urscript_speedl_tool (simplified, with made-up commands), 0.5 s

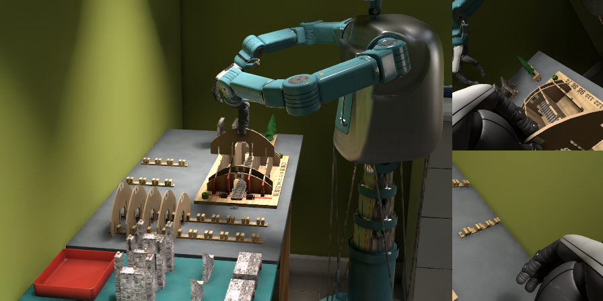R -2 623 2509, 0 100 0, -100 0 -3, 26, tips 15 27 124, 24 67 126, 7 67 126. L 50 631 2118, 0 100 7, -15 7 -99, 0, tips 15 -38 124, 24 -51 126, 7 -53 125. Base. Camera 817, 0 31 95, 100 0 0

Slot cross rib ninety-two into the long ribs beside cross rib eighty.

right: speedl(in_tool([0.000, 0.000, 0.000, 0.00, 0.00, 0.00]), a=5)
right: rq_move(186)
right: set_thumb([0.000, 0.000, 0.000])
right: set_index([0.000, 0.000, 0.000])
right: set_middle([0.000, 0.000, 0.000])
left: speedl(in_tool([0.001, -0.002, 0.009, 0.00, 0.00, 0.02]), a=5)
left: rq_move(255)
left: set_thumb([0.000, 0.000, 0.000])
left: set_index([0.000, 0.000, 0.000])
left: set_middle([0.000, 0.000, 0.000])
set_base([0.000, 0.000, 0.000])
